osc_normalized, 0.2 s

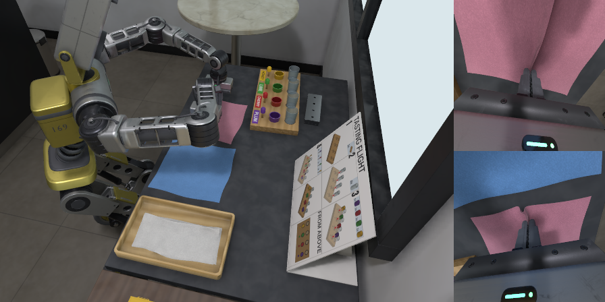R 414 -92 793, 0 1 -100, -80 60 0, 2. L 524 53 793, 0 0 -100, -80 60 0, 2. Base. Camera 116 -969 1665, 28 62 -73, 92 -39 1

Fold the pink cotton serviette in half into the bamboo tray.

[0.000, -0.001, 0.044, 0.000, 0.000, 0.000, 1.00, 0.000, -0.001, 0.043, 0.000, 0.000, 0.000, 1.00, 0.000, 0.000, 0.000]
